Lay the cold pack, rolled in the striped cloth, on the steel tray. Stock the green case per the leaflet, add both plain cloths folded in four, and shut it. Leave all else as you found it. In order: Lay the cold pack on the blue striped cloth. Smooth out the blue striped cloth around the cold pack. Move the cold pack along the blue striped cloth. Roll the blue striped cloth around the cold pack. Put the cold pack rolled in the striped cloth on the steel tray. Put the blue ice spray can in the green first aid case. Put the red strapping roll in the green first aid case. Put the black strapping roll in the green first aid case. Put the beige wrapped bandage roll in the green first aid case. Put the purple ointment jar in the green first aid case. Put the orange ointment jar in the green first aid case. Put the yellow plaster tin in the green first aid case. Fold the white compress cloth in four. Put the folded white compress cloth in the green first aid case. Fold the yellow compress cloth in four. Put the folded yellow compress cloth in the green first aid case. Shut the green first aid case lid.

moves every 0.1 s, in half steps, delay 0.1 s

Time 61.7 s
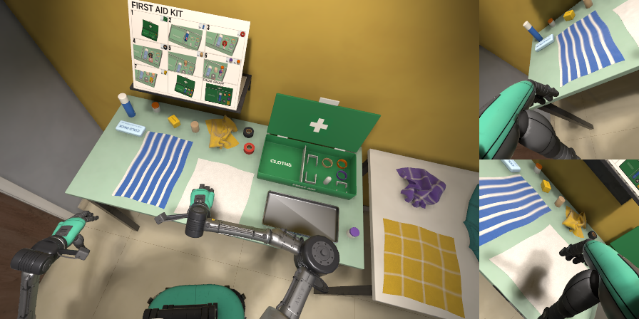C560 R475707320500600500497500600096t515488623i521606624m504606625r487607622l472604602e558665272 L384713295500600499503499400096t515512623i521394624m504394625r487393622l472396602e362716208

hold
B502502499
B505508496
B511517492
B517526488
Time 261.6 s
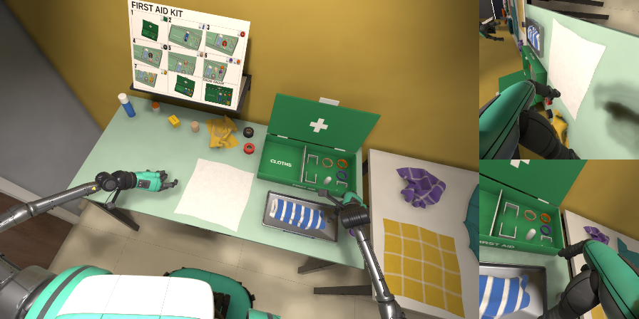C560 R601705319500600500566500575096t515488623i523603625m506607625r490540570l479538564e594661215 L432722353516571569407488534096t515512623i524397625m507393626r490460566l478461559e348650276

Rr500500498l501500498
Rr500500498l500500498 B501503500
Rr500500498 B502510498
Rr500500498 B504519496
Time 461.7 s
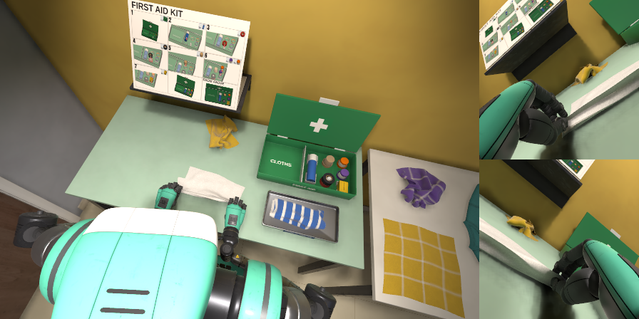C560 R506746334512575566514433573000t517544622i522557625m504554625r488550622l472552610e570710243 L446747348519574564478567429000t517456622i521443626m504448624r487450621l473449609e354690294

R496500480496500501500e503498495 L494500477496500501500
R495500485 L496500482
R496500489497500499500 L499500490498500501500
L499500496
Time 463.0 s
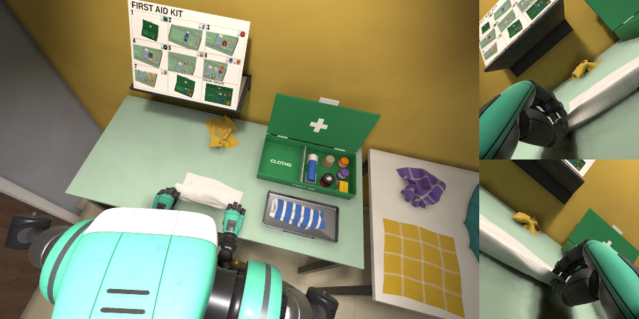C560 R504745328511579560515439577013t516535623i521563625m504563625r488561621l471564610e571709241 L444746341517579559477562425012t516465623i521438625m504439625r487439622l472436610e352688293

Rt500494501i500503501l501505500 Lr500494500l501496499
Rt500499500 Lt500501500i500499500
Ri500499500
Rt500501500 Lt500499500
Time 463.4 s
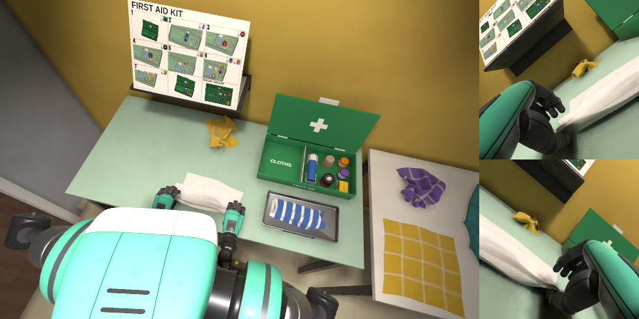C560 R504745328511579560515439578027t515526624i521567625m504568625r488568621l473570610e571709241 L444746341517579559477562425027t515474624i521432625m504432625r487432622l473430609e352688293

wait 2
R498494492496500501500 L499494492496500499500
R498488486490500501500 L498488486490500501500
R496478480480502502500m500499500 L496480482483500506500
R496472480472500505500 L496476482477500507500
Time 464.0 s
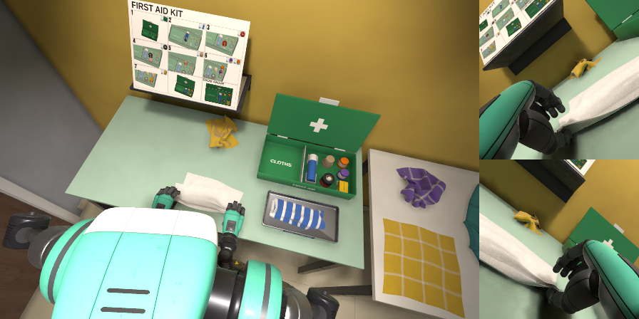C560 R504744326511582556515443581027t515526624i521567625m504568625r488569621l473570610e571709240 L444744339517582555477557422027t515474624i521432625m504432625r487432622l473430609e351685293

R498470488468498506500 L499484490483500506500
R502472499470498506500
R501482502482498502500 L500500500
R500492500
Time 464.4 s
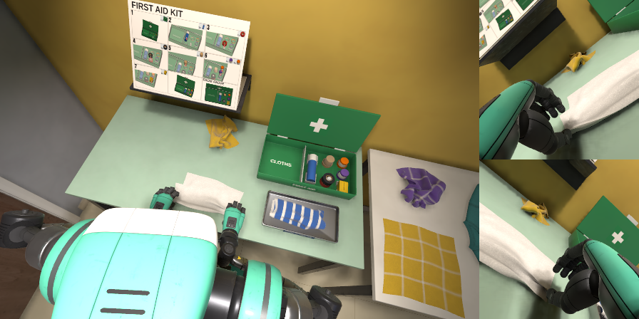C560 R503739323507592539517460590026t515526624i521567625m504567625r488569621l473570610e572708242 L443742337514587547475549416027t515474624i521432625m504432625r487432622l473430609e350683293

R500496500498500501500
hold
R500500500
Lt500498500i500502500m500502500r500503500l500502500
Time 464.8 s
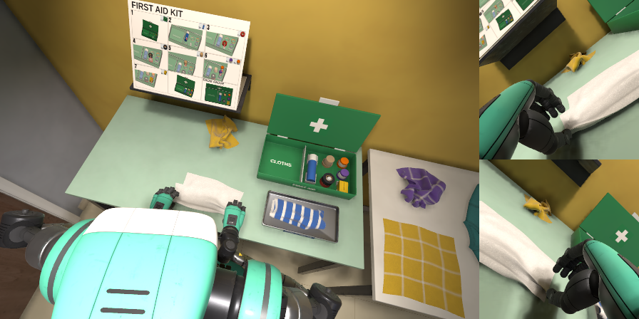C560 R503738323507593536517463592026t515526624i521567625m504567625r488569621l473570610e572708243 L443742337514587547475549417027t515474624i521432625m504432625r487432622l473430609e350683293

R506498504498500501500 L501500504498500501500t500496500i500507500m500508500r500505500l500504500
R511496509496498499500 L503500503i500509500m500509500r500505500l500504500
Lt500496500i500504500m500504500r500505500l500505500
R503498503498500501500 Lt500497500i500504500m500503500r500505500l500504500
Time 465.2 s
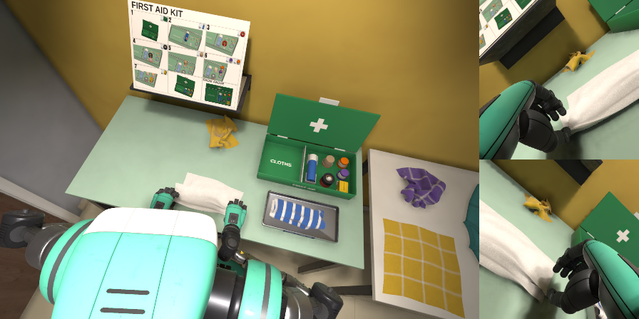C560 R505737324507594534516465592026t515526624i521567625m504567625r488569621l473570610e573707244 L444742337514588546475548416016t515470624i521439625m504440625r487436622l473434609e350683294

Lt500497500l500504500
L500498500t500497500l500503500
Lt500499500
Lt500495499i500503499m500501500
L501500502t499500500i500501500m500499500
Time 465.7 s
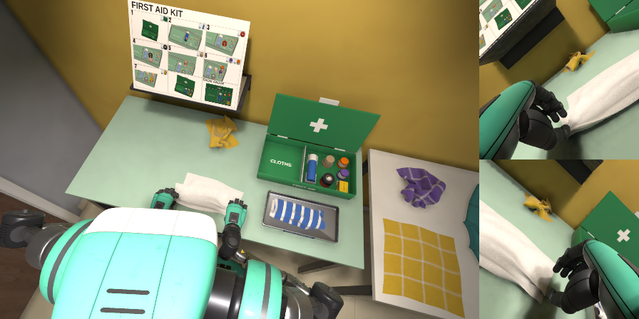C560 R505737324506594534516466592026t515526624i521567625m504567625r488569621l473570610e574707244 L444742337514588546475548416010t516467624i521441625m504441625r487441622l472439609e350683294

L501502502t500496499i500502500m500501500
L501502502t500500501i500499501m500500501
L501504502t500498500i500501500m500501500
Lt500501501i500499500
